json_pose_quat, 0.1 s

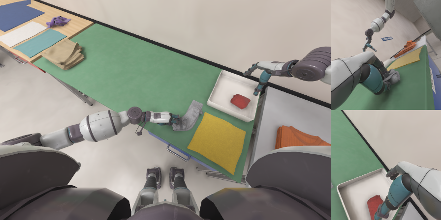R 535 -482 1025, 0 0 -100, 100 1 0, 119, tips 21 -14 152, 30 128 154, 6 130 155. L 366 -57 829, 3 -64 -77, -5 77 -64, 14, tips 22 -41 153, 30 -75 155, 6 -75 154. Base. Head 0 63. Camera 110 0 1514, 46 0 -89, 0 -100 0
{"right": {"position": [0.535, -0.482, 1.025], "rotation": [0.001, 0.705, 0.709, 0.001], "gripper": 0.119, "thumb": [0.021, -0.014, 0.152], "index": [0.030, 0.128, 0.154], "middle": [0.006, 0.130, 0.155]}, "left": {"position": [0.366, -0.057, 0.829], "rotation": [0.008, -0.027, 0.940, -0.341], "gripper": 0.014, "thumb": [0.022, -0.041, 0.153], "index": [0.030, -0.075, 0.155], "middle": [0.006, -0.075, 0.154]}, "base": [0.000, 0.000, 0.000], "head": [0.001, 1.099]}

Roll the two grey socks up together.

{"right": {"thumb": [0.021, -0.013, 0.152], "index": [0.030, 0.129, 0.154], "middle": [0.006, 0.129, 0.155]}, "left": {"position": [0.366, -0.059, 0.826], "gripper": 0.007, "thumb": [0.022, -0.044, 0.153], "index": [0.030, -0.070, 0.155], "middle": [0.006, -0.070, 0.154]}}
